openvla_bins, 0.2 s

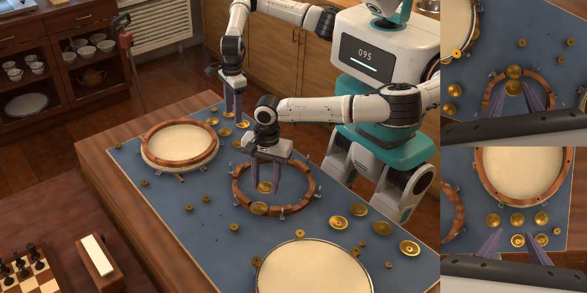R 47 -113 1527, 5 79 61, -40 -54 74, 64. L 129 112 1238, 4 78 62, -91 -23 35, 46. Base. Camera 953, -5 -78 -62

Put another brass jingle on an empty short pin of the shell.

123 105 158 128 121 122 127 99 115 147 128 126 127 87 128 128 128
